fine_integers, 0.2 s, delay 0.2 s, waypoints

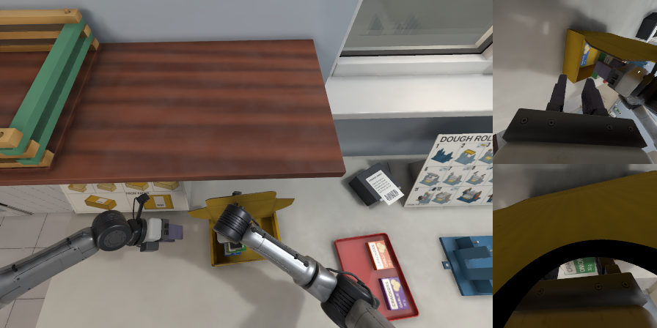R 347 34 108, 0 0 -100, 13 -99 0, 57. L 344 211 158, 8 -64 -77, 10 -76 64, 28. Base. Head 0 63. Camera 223 0 846, 45 0 -89, 0 -100 0
34712,3397,10770,31321,2020,-18,5670,34385,21058,15812,24413,1543,573,2834,0,0,0,12,10992

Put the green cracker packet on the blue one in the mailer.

34586,4750,9938,31361,2027,-8,5476,34392,21001,15900,24402,1543,572,2834,-4,7,-5,-82,10992
